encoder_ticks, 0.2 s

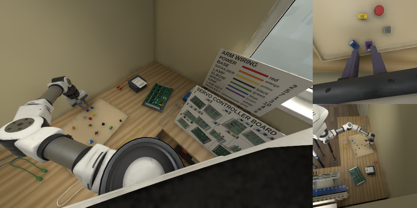R joints -64 92 110 62 78 73 140, 774 365 69, 0 0 -100, -70 72 0, 24. Torso joints 688. Base. Head -15 55. Camera 240 -19 689, 55 -15 -82, -26 -97 0
1324,3098,3305,2753,2933,2880,3639,24,688,0,0,2048,1877,2673

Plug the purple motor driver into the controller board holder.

1337,3079,3305,2708,2939,2878,3719,24,688,0,0,2048,1877,2672
